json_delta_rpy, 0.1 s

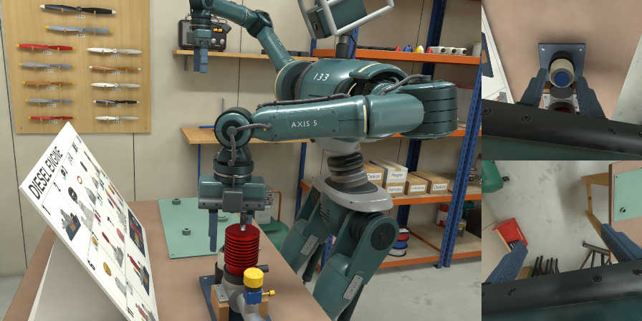R 387 -277 368, 0 0 -100, 0 100 0, 110. L 460 410 88, 1 0 -100, -97 23 -1, 46. Base. Camera 630 991 403, -29 -92 -26, -96 29 5

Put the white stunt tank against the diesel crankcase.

{"left": {"position": {"x": 0.0, "y": -0.9, "z": 6.7}}}
